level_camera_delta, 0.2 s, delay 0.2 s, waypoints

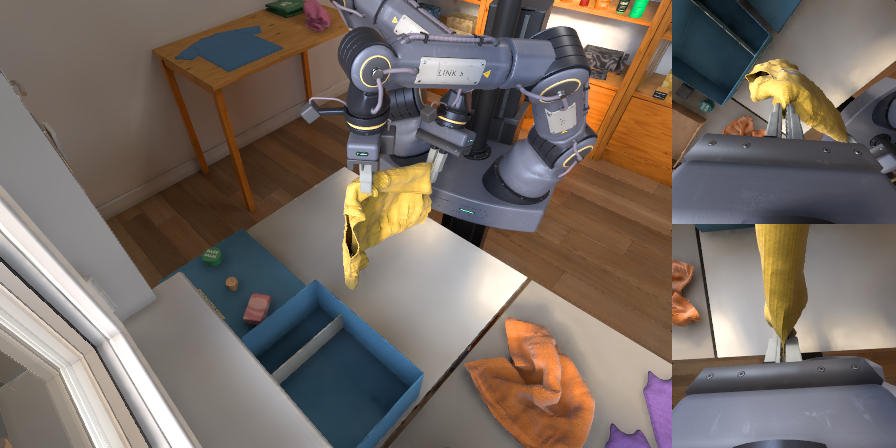R 176 585 692, -27 93 -26, -70 0 72, 4. L 27 467 540, 0 100 0, 18 0 98, 5. Base. Camera 814, -4 72 69, 100 6 0

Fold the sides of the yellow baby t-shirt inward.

R507467506509500492498 L495505499501527500498 B500500500
